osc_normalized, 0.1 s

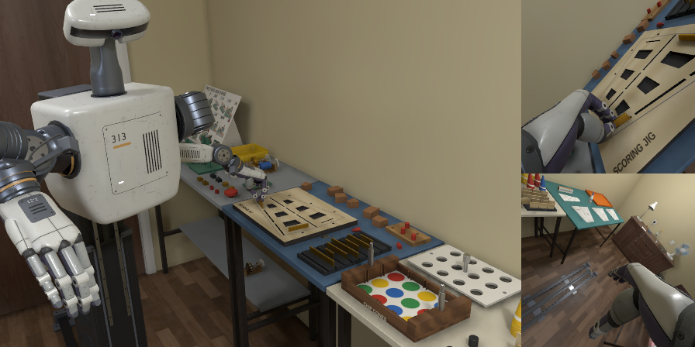R 445 -368 369, 0 0 -100, 100 0 0, 96, tips 15 -12 123, 21 106 124, 4 106 125, -13 107 122, -28 104 102. L -59 616 46, 1 16 -99, -55 -82 -14, 0, tips 16 -41 123, 24 -52 126, 6 -53 125, -10 -43 56, -22 -42 51. Base. Camera 1075 -665 751, -62 71 -34, 76 65 -5

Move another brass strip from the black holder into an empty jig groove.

[0.000, 0.000, 0.000, 0.000, 0.000, 0.000, -1.00, 0.000, 0.000, 0.000, 0.000, 0.000, 0.000, 0.000, 0.000, 0.000, 0.000, 0.000, 0.000, 0.000, 0.000, 0.000, 0.003, -0.008, -0.006, -0.005, -0.014, 0.001, 1.00, 0.000, 0.000, 0.000, 0.000, 0.000, 0.000, 0.000, 0.000, 0.000, 0.000, 0.000, 0.000, 0.000, 0.000, 0.000, 0.000, 0.000, 0.000]
